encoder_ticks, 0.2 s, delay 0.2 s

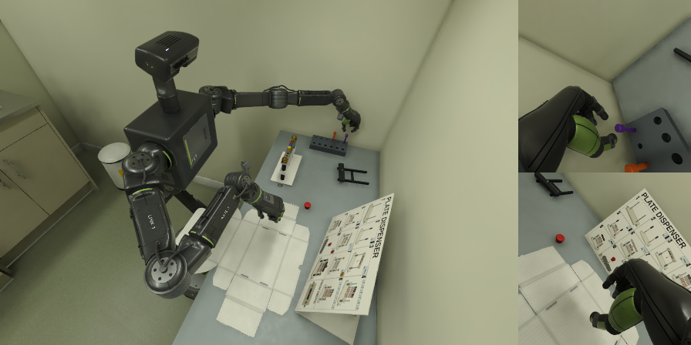R joints 77 48 -79 132 51 -80 64, 414 -104 172, 0 0 -100, 94 33 0, 28, tips 15 17 124, 15 76 125, 6 43 74, -10 40 66, -21 39 59. L joints 75 43 -57 24 63 -51 -17, 645 593 124, -3 21 -98, -99 -15 0, 14, tips 15 -26 124, 15 -68 125, 6 -43 74, -10 -40 65, -22 -39 59. Torso joints 424. Base. Camera 524 -580 897, -22 66 -72, 95 32 1
2924,2591,1153,3549,2633,1135,2780,28,15,17,124,15,76,125,6,43,74,-10,40,66,-21,39,59,2905,2539,1404,2324,2761,1473,1860,14,15,-26,124,15,-68,125,6,-43,74,-10,-40,65,-22,-39,59,424,0,0,2048

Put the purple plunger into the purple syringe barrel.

2924,2591,1153,3549,2633,1136,2780,27,15,16,124,15,77,125,6,43,74,-10,40,66,-21,39,59,2887,2514,1417,2273,2771,1511,1830,11,15,-31,124,15,-65,125,6,-44,74,-10,-40,65,-21,-39,59,424,0,0,2048
